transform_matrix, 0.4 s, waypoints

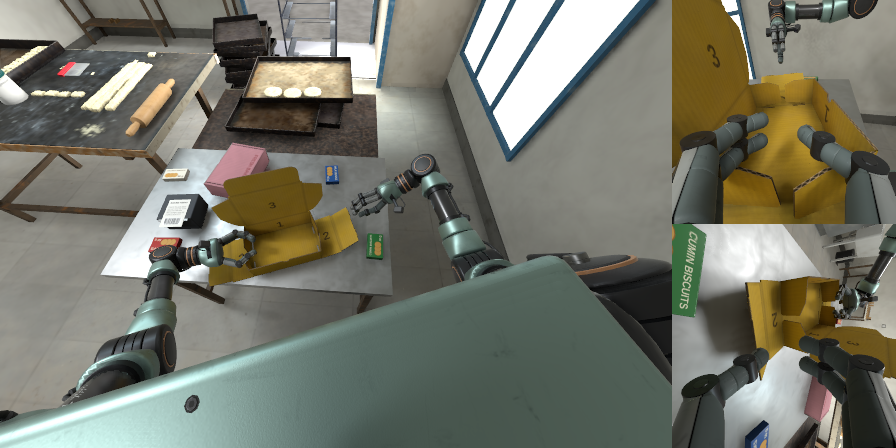R 491 -207 119, 0 81 -59, 0 59 81, 29, tips 0 -24 146, 12 23 147, -12 23 147. L 485 158 78, 0 -99 -16, -99 2 -14, 28, tips 0 22 143, 12 -23 145, -12 -24 145. Base. Camera 118 -19 736, 49 -14 -86, -28 -96 0
right matrix: -1.000 0.003 0.002 0.491 0.004 0.589 0.808 -0.207 0.001 0.808 -0.589 0.119; gripper: 0.029; thumb: 0.000 -0.024 0.146; index: 0.012 0.023 0.147; middle: -0.012 0.023 0.147
left matrix: -0.144 -0.990 0.003 0.485 -0.159 0.020 -0.987 0.158 0.977 -0.143 -0.160 0.078; gripper: 0.028; thumb: 0.000 0.022 0.143; index: 0.012 -0.023 0.145; middle: -0.012 -0.024 0.145
base: 0.000 0.000 0.000

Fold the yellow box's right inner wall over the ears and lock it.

right thumb: 0.000 -0.024 0.145
left matrix: -0.143 -0.990 0.004 0.485 -0.158 0.019 -0.987 0.158 0.977 -0.142 -0.159 0.076; gripper: 0.041; thumb: 0.000 0.029 0.145; index: 0.012 -0.028 0.146; middle: -0.012 -0.029 0.147
